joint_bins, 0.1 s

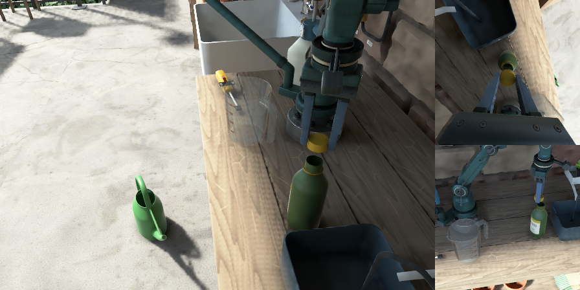R joints -31 28 55 0 97 -166, 292 125 208, 0 0 -100, 28 -96 0, 34. Camera 749 290 572, -59 -51 -63, -63 78 -3

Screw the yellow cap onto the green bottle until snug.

128 129 135 128 121 128 78
